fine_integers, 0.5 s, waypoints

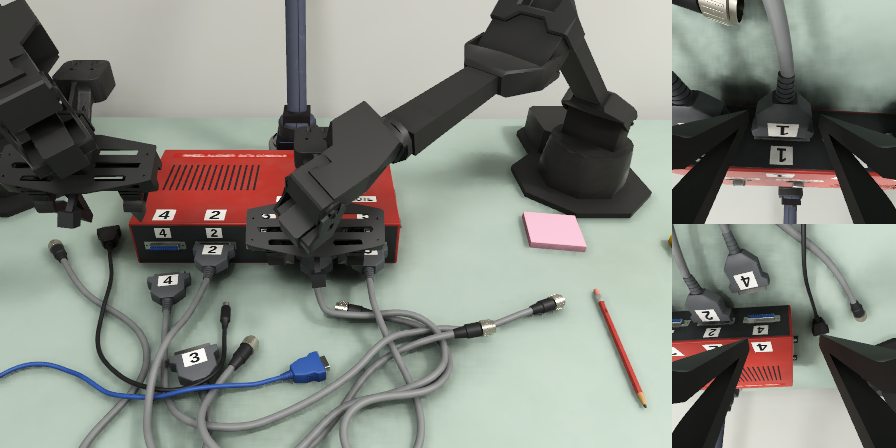R 319 -194 122, -48 0 -88, 0 -100 -1, 56. L 303 36 45, -57 -1 -82, 1 -100 1, 56. Camera 833 50 480, -81 2 -59, 1 100 1
31862,-19432,12154,-30379,-40,7820,5587,30340,3596,4469,29867,123,-9333,5583

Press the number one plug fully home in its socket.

31869,-19427,12150,-30356,-48,7809,5582,30189,3595,3925,29859,143,-9316,4143
